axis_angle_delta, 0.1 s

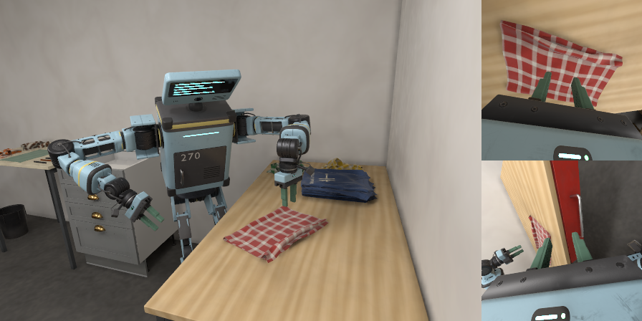R 426 -263 910, 51 60 -62, -39 -48 -79, 40. L 588 214 966, 1 0 -100, 39 -92 0, 40. Base. Camera 1501 -317 1448, -90 34 -29, 37 93 -5

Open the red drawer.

right position: -0.1 0.2 -0.6; rotation: 0.83 -0.56 0.00 0.8
left position: 0.0 0.0 0.0
base: 0.0 0.0 0.0
